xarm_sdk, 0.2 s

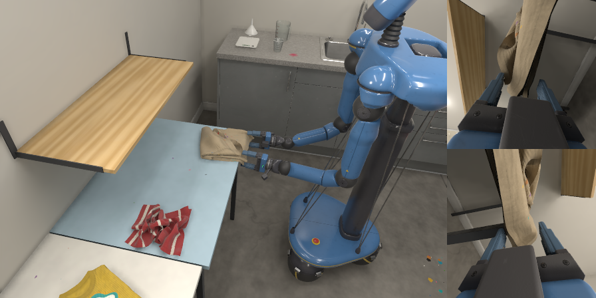R 559 -105 758, 100 7 -1, 1 0 100, 71. L 558 76 757, 100 -7 3, 3 0 -100, 71. Base. Camera 413 1365 1851, 15 -77 -62, -98 -22 2
right.set_servo_cartesian([559.4, -105.3, 758.3, 90.4, -0.3, 93.8])
right.set_gripper_position(643)
left.set_servo_cartesian([558.3, 75.7, 757.0, -88.4, 0.1, -94.1])
left.set_gripper_position(646)
base.move(0.0, 0.0, 0.0)

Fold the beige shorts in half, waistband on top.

right.set_servo_cartesian([560.6, -105.4, 759.5, 89.3, 0.0, 93.8])
left.set_servo_cartesian([558.4, 75.6, 758.1, -85.8, 0.2, -94.1])
base.move(0.1, 0.0, 0.0)
